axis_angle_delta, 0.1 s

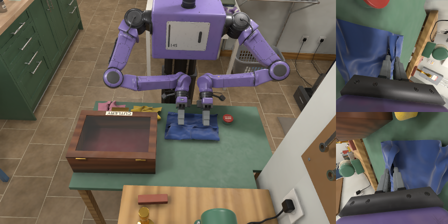R 396 -16 41, 79 -1 -62, -62 0 -79, 13. L 398 109 41, 79 0 -62, 62 0 79, 13. Base. Camera 1150 -117 931, -68 3 -73, 0 100 4

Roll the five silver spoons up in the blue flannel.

right position: -0.1 0.0 -0.3; rotation: 0.24 0.97 0.00 1.6
left position: -0.2 0.0 -0.3; rotation: -0.21 0.98 0.00 1.4
base: 0.0 0.0 0.0
